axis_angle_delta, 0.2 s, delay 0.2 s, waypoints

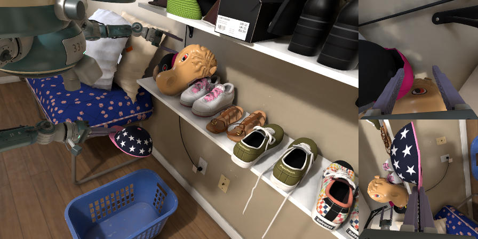R 231 -1 879, 69 65 -32, -45 3 -89, 1. L 398 561 1077, 95 15 -27, 26 4 96, 60. Camera 498 -675 1421, -3 84 -55, 99 11 12

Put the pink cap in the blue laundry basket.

right position: 0.0 0.0 0.0; rotation: -0.70 -0.34 0.62 0.1; gripper: 0.0
left position: -1.4 -0.7 -0.1; rotation: -0.19 0.94 0.29 7.2; gripper: 6.0
